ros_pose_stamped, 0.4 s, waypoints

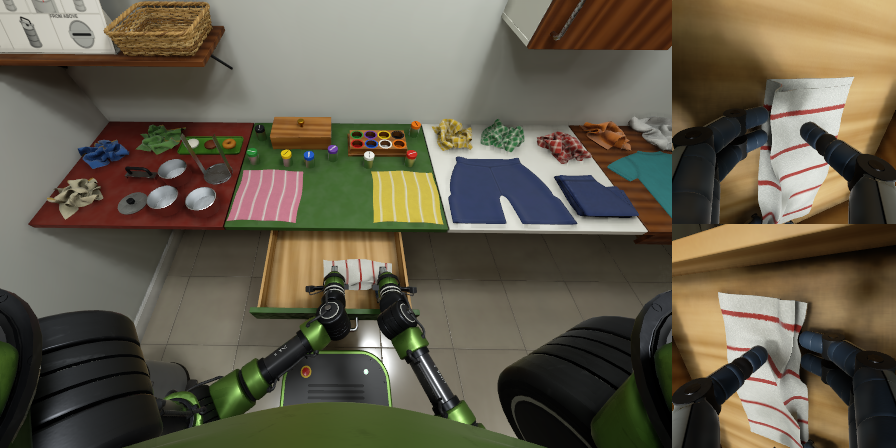R 391 -153 729, 40 0 -92, -92 1 -40, 28, tips 0 -23 146, 12 22 146, -12 22 147. L 392 4 730, 40 -1 -92, 92 0 40, 28, tips 0 23 145, 12 -22 147, -12 -22 147. Base. Head 0 57. Camera 100 0 1565, 54 0 -84, 0 -100 0
right_pose: {position: {x: 0.3908, y: -0.1527, z: 0.7287}, orientation: {x: -0.690, y: 0.694, z: -0.145, w: 0.145}}
right_gripper: {position: 0.0282}
right_thumb: {thumb_x: 0.0000, thumb_y: -0.0233, thumb_z: 0.1457}
right_index: {index_x: 0.0115, index_y: 0.0219, index_z: 0.1461}
right_middle: {middle_x: -0.0115, middle_y: 0.0221, middle_z: 0.1467}
left_pose: {position: {x: 0.3924, y: 0.0044, z: 0.7301}, orientation: {x: 0.692, y: 0.693, z: 0.143, w: 0.147}}
left_gripper: {position: 0.0281}
left_thumb: {thumb_x: 0.0000, thumb_y: 0.0233, thumb_z: 0.1452}
left_index: {index_x: 0.0115, index_y: -0.0220, index_z: 0.1465}
left_middle: {middle_x: -0.0115, middle_y: -0.0218, middle_z: 0.1468}
base: {forward: 0.0000, left: 0.0000, turn_left: 0.000}
head: {pan: 0.001, tilt: 1.002}

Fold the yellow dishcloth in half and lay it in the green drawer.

right_pose: {position: {x: 0.3904, y: -0.1528, z: 0.7311}, orientation: {x: -0.691, y: 0.694, z: -0.143, w: 0.142}}
right_gripper: {position: 0.0290}
right_thumb: {thumb_x: 0.0000, thumb_y: -0.0236, thumb_z: 0.1455}
right_index: {index_x: 0.0115, index_y: 0.0225, index_z: 0.1462}
right_middle: {middle_x: -0.0115, middle_y: 0.0227, middle_z: 0.1467}
left_pose: {position: {x: 0.3911, y: 0.0042, z: 0.7335}, orientation: {x: 0.694, y: 0.694, z: 0.135, w: 0.137}}
left_gripper: {position: 0.0296}
left_thumb: {thumb_x: 0.0000, thumb_y: 0.0236, thumb_z: 0.1455}
left_index: {index_x: 0.0115, index_y: -0.0225, index_z: 0.1461}
left_middle: {middle_x: -0.0115, middle_y: -0.0225, middle_z: 0.1465}
base: {forward: -0.0005, left: 0.0000, turn_left: 0.000}
